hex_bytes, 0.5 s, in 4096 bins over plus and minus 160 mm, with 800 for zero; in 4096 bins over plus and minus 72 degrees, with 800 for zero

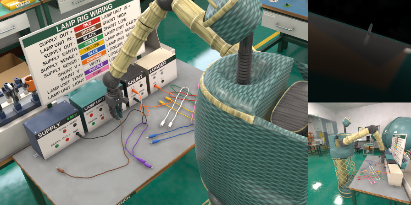R -296 1232 1477, -3 100 4, 72 -1 69, 13. Base. Camera 2064, -5 62 78, 100 8 0

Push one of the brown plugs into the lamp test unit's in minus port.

8008008008027F8800C87800800800
